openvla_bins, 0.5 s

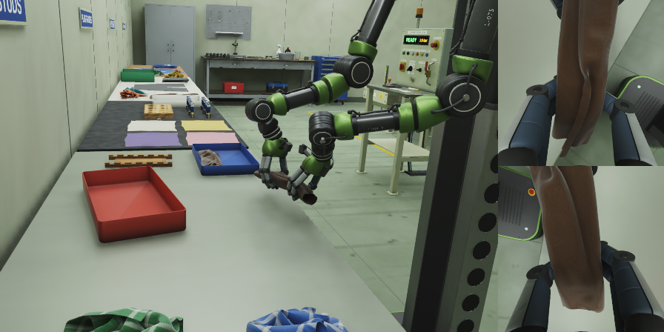R 78 56 1383, -5 100 -5, -83 -7 -56, 3, tips 0 -11 146, 12 10 147, -12 9 146. L 141 83 1303, -48 77 42, 76 13 64, 3, tips 0 11 146, 12 -11 147, -12 -9 146. Base. Camera 1316, 4 -96 -29

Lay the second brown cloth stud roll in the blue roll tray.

134 121 129 126 158 140 0 128 128 128 128 128 128 128 128 128 122 123 122 123 158 142 1 128 128 128 128 128 128 128 128 128 128 128 128
